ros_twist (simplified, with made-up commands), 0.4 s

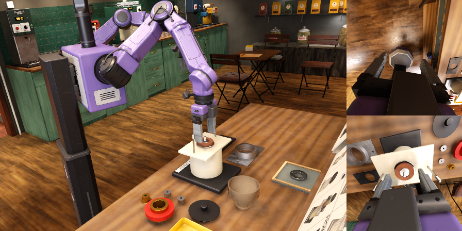R 263 -541 172, 0 1 -100, -94 -34 0, 74. L 586 35 254, 0 0 -100, 0 -100 0, 94. Base. Camera -288 -1295 633, 46 81 -38, 85 -52 -8

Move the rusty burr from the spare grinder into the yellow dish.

right_twist: {linear: {x: -0.001, y: -0.001, z: -0.029}, angular: {x: 0.00, y: 0.00, z: 0.00}}
right_gripper: {position: 0.074}
left_twist: {linear: {x: 0.000, y: 0.000, z: 0.000}, angular: {x: 0.00, y: 0.00, z: 0.00}}
left_gripper: {position: 0.094}
cmd_vel: {linear: {x: 0.000, y: 0.000}, angular: {z: 0.000}}
